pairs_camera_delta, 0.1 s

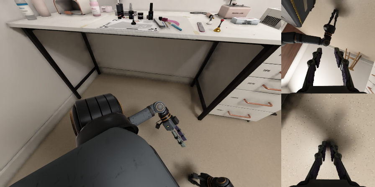R 345 579 635, -32 52 79, 40 -68 61, 12. L 236 264 525, 58 81 -8, 49 -27 83, 40. Camera 880, 0 -67 -75

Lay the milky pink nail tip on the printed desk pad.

R: position x=-1 y=+1 z=+0 rotation rx=-0.1 ry=-0.1 rz=+0.1 grip=-1 | L: position x=+0 y=+0 z=+0
